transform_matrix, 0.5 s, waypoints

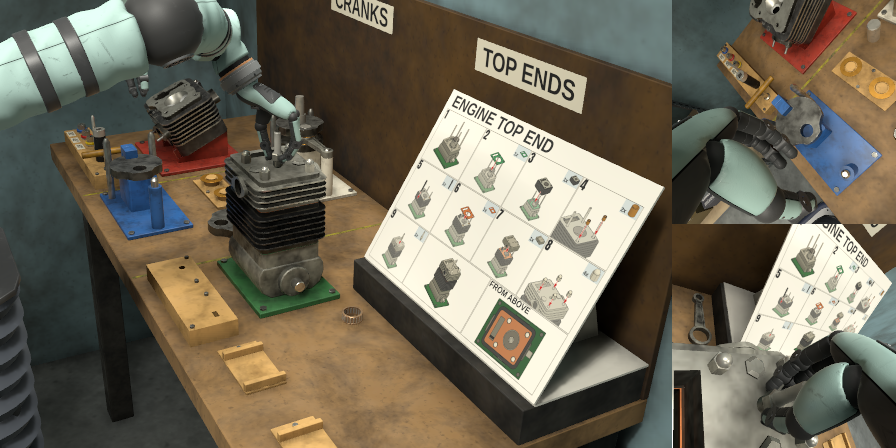R 580 -70 1011, 0 0 -100, 68 -73 0, 11, tips 10 26 104, 20 50 105, 5 49 105. L 455 232 1046, -1 -42 -91, 0 -91 42, 32, tips 13 -16 105, 20 -61 105, 5 -62 105. Base. Camera 97 -1165 1477, 42 79 -44, 89 -46 2
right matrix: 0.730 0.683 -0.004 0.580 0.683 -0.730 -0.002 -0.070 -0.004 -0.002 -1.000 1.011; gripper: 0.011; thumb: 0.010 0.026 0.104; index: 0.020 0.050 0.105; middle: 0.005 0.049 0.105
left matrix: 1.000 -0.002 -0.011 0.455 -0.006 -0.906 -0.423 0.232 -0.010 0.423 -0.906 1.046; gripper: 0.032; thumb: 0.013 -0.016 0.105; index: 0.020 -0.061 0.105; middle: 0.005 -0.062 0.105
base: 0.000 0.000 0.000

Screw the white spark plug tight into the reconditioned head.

right matrix: -0.275 0.961 -0.006 0.581 0.961 0.275 -0.009 -0.072 -0.007 -0.008 -1.000 1.011; gripper: 0.023; thumb: 0.011 0.020 0.104; index: 0.020 0.058 0.105; middle: 0.005 0.056 0.104
left matrix: 1.000 -0.002 -0.011 0.456 -0.006 -0.907 -0.421 0.230 -0.009 0.421 -0.907 1.047; gripper: 0.033; thumb: 0.012 -0.016 0.105; index: 0.020 -0.061 0.106
base: 0.000 0.000 0.001
